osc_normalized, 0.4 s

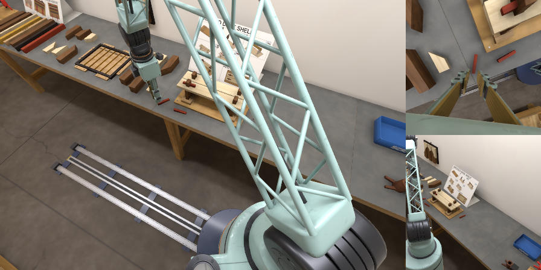R 716 400 62, 0 -1 -100, -88 -48 0, 26. Base. Camera 47 205 780, 51 -4 -86, -7 -100 0

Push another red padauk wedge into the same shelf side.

[-0.005, 0.001, -0.101, 0.000, 0.000, 0.000, 0.71, 0.000, 0.000, 0.000]
